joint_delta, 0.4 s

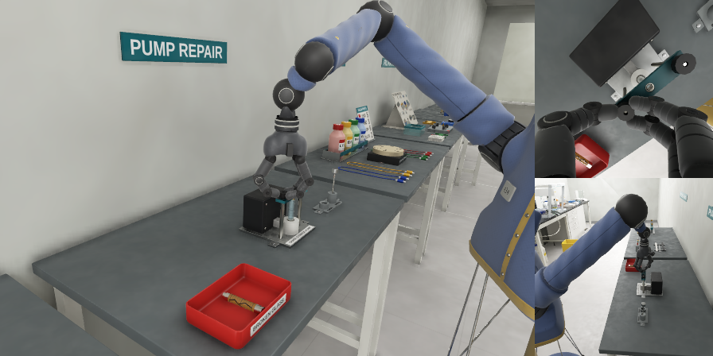R joints 131 15 -121 101 -64 35 -24, 742 5 948, 0 1 -100, -96 -28 0, 12, tips 0 -19 158, 15 16 160, -15 15 159. Torso joints 464. Camera 715 891 1289, 7 -95 -31, -99 -9 4

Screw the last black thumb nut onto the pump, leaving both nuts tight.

R463518553491435477951488t500519488i500482490m500485492 T501
